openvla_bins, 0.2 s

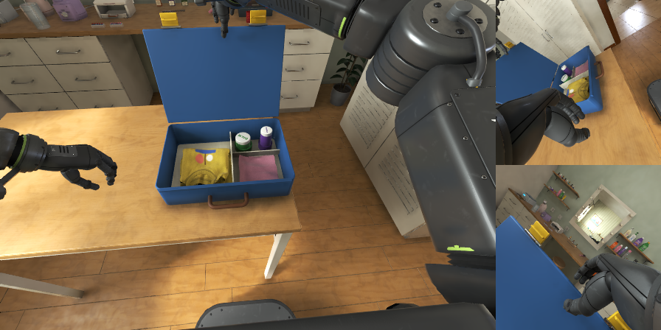R -67 -350 517, -12 30 95, -30 -92 25, 36, tips 13 15 105, 18 64 105, 3 64 105, -11 64 102, -23 66 91. L -320 39 453, 0 62 78, -84 43 -34, 16, tips 13 -25 104, 18 -53 105, 4 -54 105, -10 -54 102, -23 -56 92. Base. Camera 542, 0 -62 -79

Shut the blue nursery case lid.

128 132 137 128 128 128 102 128 131 128 128 126 128 128 126 128 128 127 128 128 127 128 128 128 128 128 128 128 48 128 128 128 128 128 128 128 128 128 128 128 128 128 128 128 128 128 128
